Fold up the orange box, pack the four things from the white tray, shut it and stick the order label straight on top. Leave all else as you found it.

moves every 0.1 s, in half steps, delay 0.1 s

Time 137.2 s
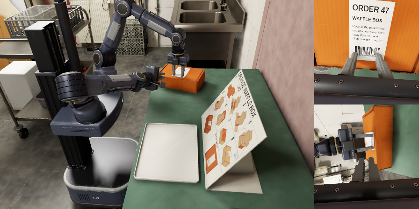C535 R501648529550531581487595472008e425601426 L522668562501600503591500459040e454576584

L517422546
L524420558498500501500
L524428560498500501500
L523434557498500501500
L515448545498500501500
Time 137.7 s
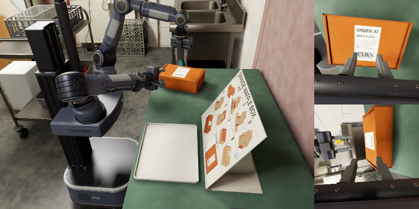C535 R501648529550531581487595472040e425601426 L528646575501600501591500459040e452574591

L510468527
hold
hold
hold
hold
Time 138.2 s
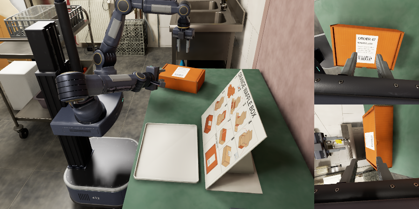C535 R501648529550531581487595472040e425601426 L531639581500600500591500459040e453575593

hold
hold
hold
hold
hold
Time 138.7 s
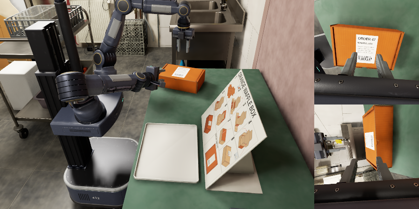C535 R501648529550531581487595472040e425601426 L531639581500600500591500459040e453575593

hold
hold
hold
hold
hold
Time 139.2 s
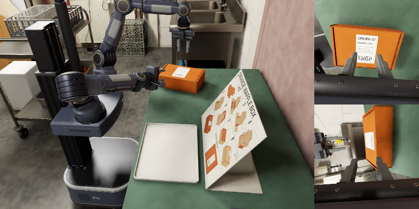C535 R501648529550531581487595472040e425601426 L531639581500600500591500459040e453575593

done
